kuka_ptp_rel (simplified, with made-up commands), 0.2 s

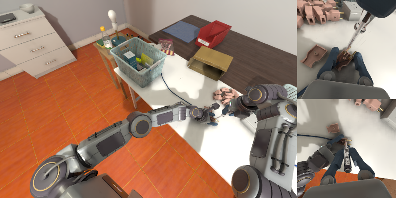R joints 107 -1 -2 14 -31 -88 -162, 575 -179 119, 10 -1 -100, 25 -97 3, 13. L joints 89 -17 48 31 -5 -19 119, 568 -168 15, 42 -78 -47, -88 -48 0, 38. Torso joints 252. Base. Camera 216 37 558, 42 28 -87, 55 -83 0

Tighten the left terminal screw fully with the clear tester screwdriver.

R: PTP_REL {A1 -0.23, A2 0.03, A3 -0.12, A4 -0.02, A5 -0.29, A6 0.27, A7 -0.30}
R: GRIP(0.0)
L: GRIP(30.4)
